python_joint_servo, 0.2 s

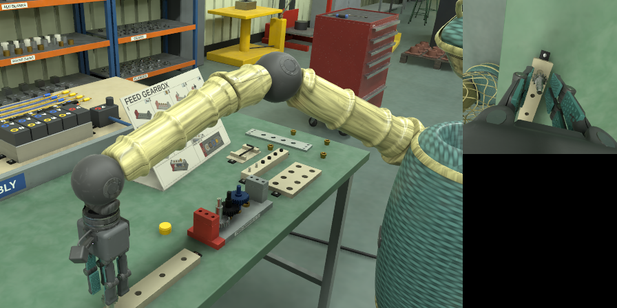R joints 121 -18 63 62 -45 -76 -4, 702 394 912, 0 0 -100, 95 -32 0, 33. Torso joints 452. Base. Camera 305 977 1527, 25 -87 -44, -95 -29 4
arm.servo_j([2.114, -0.317, 1.092, 1.085, -0.783, -1.326, -0.075])
arm.gripper.move(0.033)
torso.move(0.452)
base.move(0.000, 0.000, 0.000)

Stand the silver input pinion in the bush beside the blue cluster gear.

arm.servo_j([2.115, -0.317, 1.092, 1.083, -0.782, -1.327, -0.076])
arm.gripper.move(0.002)
